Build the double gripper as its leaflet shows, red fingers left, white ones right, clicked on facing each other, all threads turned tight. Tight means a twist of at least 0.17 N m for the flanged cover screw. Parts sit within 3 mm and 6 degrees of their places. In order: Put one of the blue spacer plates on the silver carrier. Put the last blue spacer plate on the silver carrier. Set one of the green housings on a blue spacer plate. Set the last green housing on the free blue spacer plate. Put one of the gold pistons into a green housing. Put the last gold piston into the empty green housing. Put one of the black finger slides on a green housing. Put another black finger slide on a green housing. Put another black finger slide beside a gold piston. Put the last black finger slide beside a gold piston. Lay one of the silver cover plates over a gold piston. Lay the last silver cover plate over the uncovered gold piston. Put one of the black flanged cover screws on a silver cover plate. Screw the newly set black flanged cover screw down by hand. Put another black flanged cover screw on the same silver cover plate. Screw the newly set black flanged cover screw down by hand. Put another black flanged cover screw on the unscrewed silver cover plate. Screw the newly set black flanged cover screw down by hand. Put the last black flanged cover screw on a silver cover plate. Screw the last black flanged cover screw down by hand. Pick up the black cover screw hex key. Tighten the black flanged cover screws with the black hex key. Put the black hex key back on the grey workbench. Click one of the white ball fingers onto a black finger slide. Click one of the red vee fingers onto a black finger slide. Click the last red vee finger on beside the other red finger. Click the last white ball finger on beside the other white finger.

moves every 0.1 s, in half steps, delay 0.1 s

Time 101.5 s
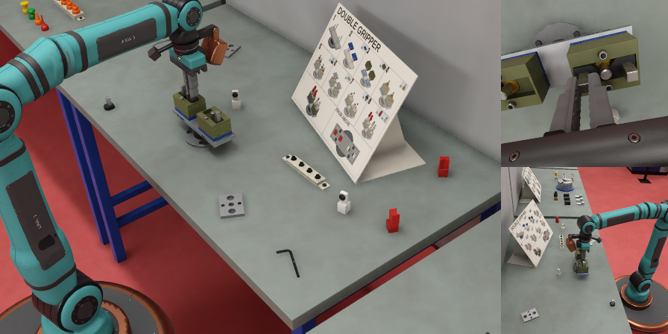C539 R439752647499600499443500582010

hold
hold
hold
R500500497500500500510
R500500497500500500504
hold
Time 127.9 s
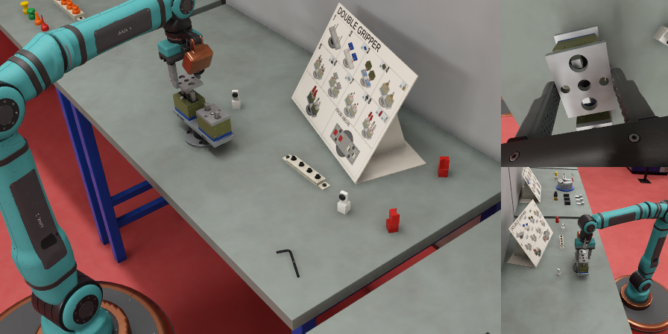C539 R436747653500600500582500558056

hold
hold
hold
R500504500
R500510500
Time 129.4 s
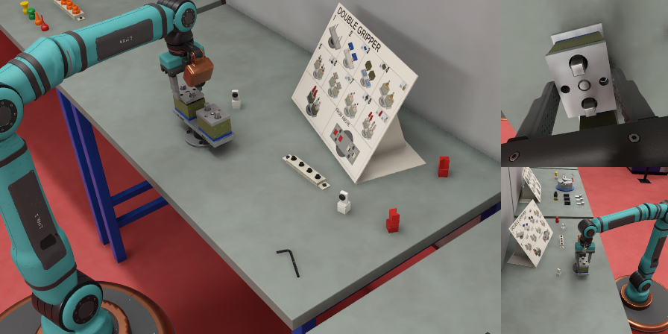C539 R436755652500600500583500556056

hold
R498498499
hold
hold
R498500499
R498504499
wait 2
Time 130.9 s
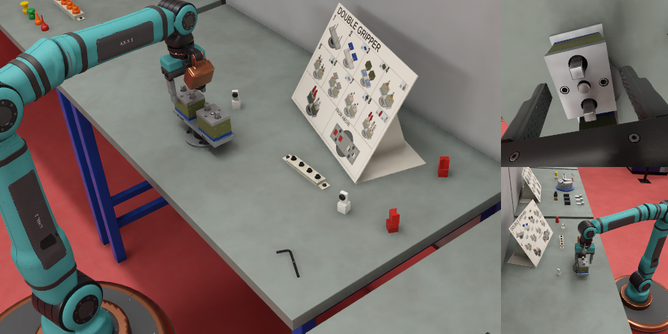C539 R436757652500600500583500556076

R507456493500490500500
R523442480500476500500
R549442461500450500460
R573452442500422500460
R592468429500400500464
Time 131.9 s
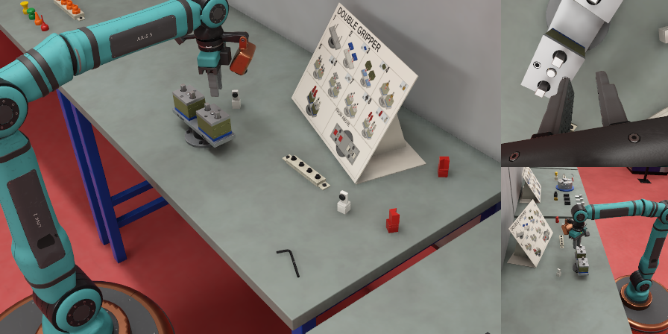C539 R459746635499600500511500599025

R606522419500380498500
R608528419500380498500
R608534418501378498500
R606540419499376497500
R604546421498376499500
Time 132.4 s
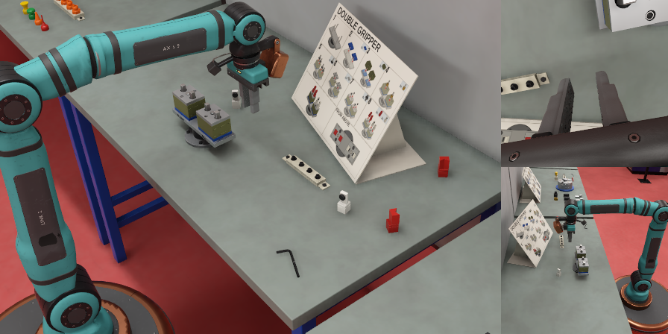C539 R480750619499600500434499575025

R599556422499376498500
R589564430499384498500
R568566447499412498500
R543560466500444498500
R521538483
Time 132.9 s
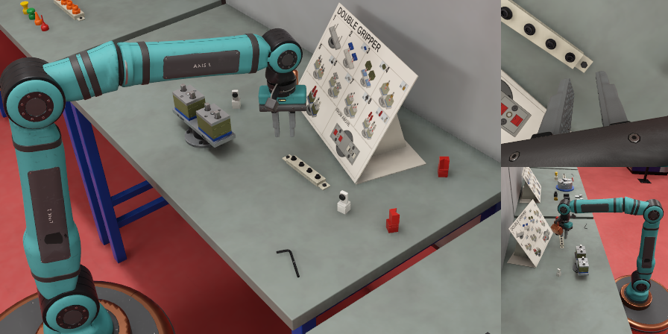C539 R500762605500600500400500504025

R508520492500490500500
hold
hold
hold
hold
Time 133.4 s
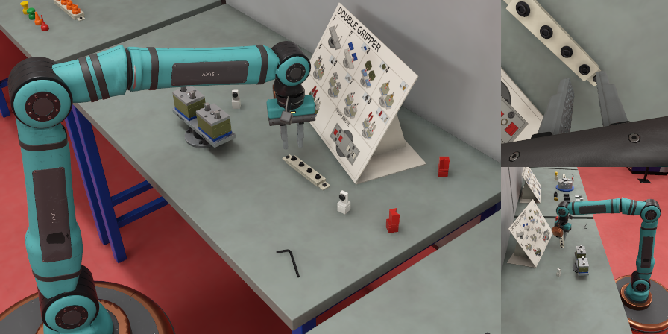C539 R503767603500600500400500492025

hold
hold
R496496502
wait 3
R498500500
R500518502
R500538502
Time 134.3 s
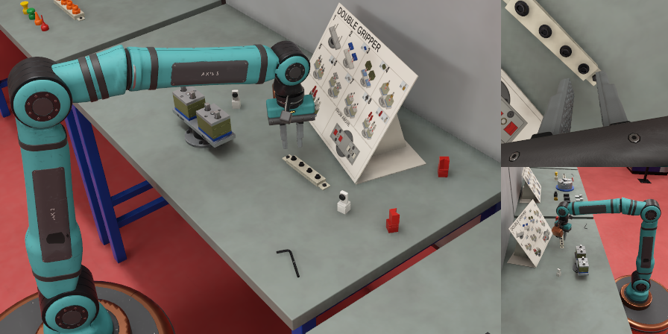C539 R503767603500600500400500492025

R500548504
R500542502
R498532502
R498524500
hold
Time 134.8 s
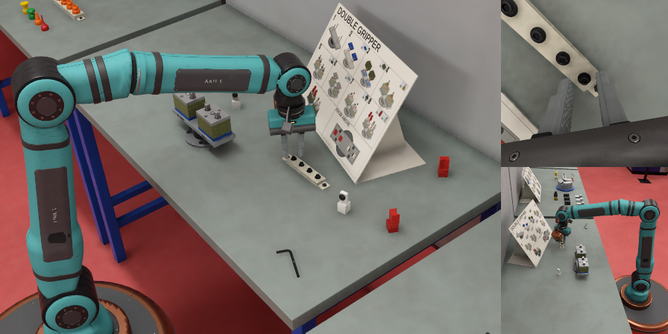C539 R503775603500600500400500492025

R498506500
hold
R498498500500500500474
hold
hold
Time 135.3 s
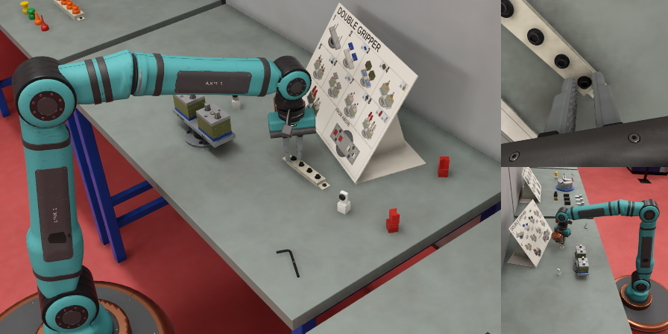C539 R503777603500600500400500492009

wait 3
R498490500
R498482500
R498474500
R496464502500498500500
R492444505500484500500
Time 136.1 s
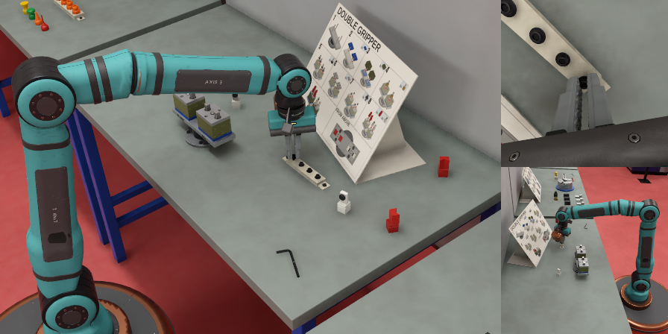C539 R503775603500600500400500492008

R481420515500466498500
R457400532500436498500
R434394553500410500500
R406408574500392500500
R391428589499384502500
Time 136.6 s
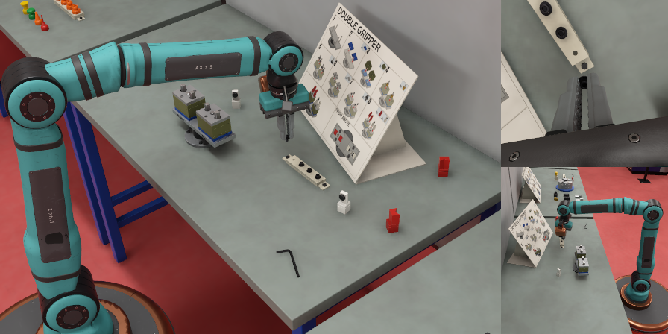C539 R498760607501600500407501464008

R380452597500380500500
R374468601500380500500
R371482602500380500500
R371488603501380502500
R372496604499378503500
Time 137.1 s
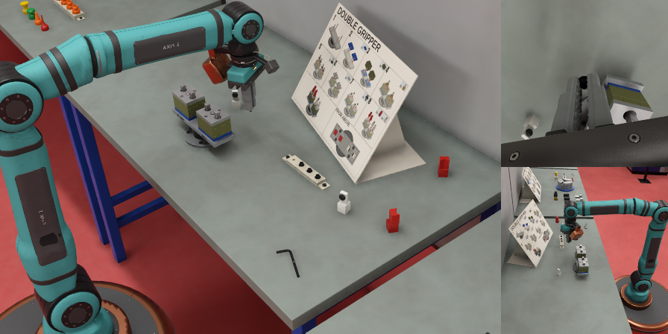C539 R475750626501600500462500407008

R373498604500378502500
R373498604500380502500
R377500600500388502500
R394500583501414502500
R419500563502444501500
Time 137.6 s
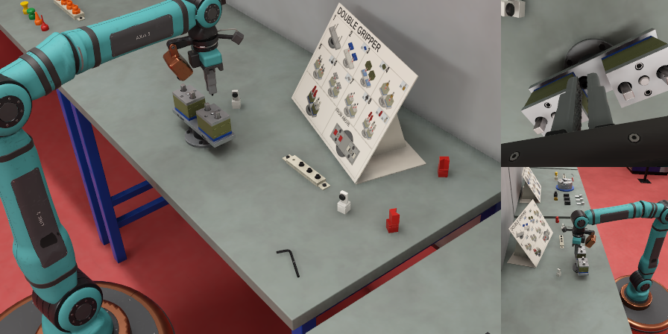C539 R450749647501600499543499410008

R452500538502472501500
hold
hold
R497498500
hold
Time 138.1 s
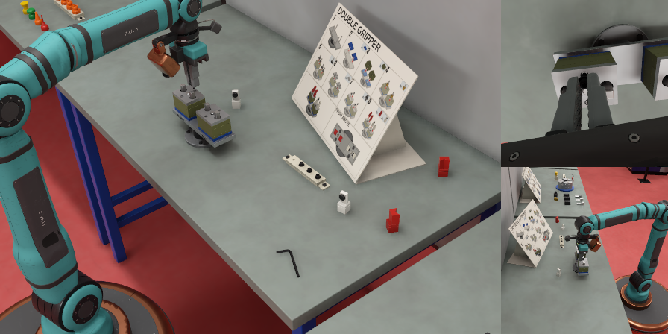C539 R440750655500600500565500424008

hold
hold
hold
R501498496
hold
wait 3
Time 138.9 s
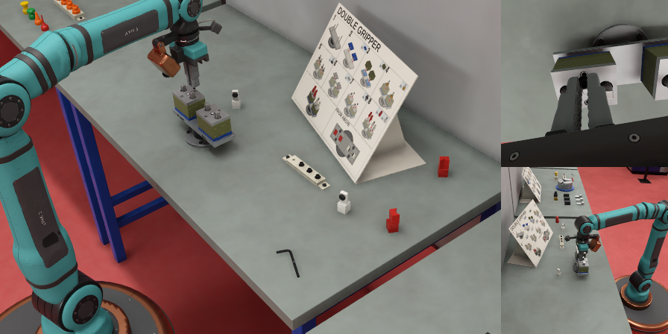C539 R440750655500600500564500424008

R497506497
R497512497
R497518497
R498518499
hold
hold
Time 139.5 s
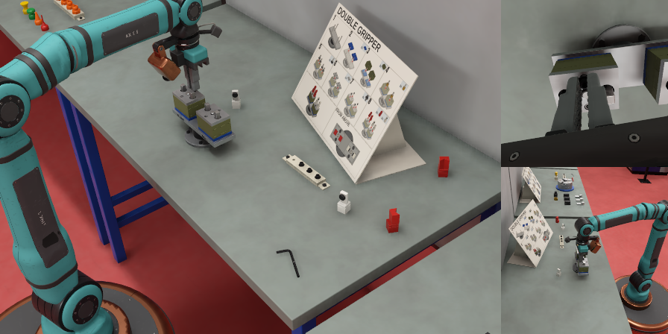C539 R440753655500600500564500424008

hold
R500500497500544500500
R500500497500590500500
R500500497500628500500
R499500497500640500500
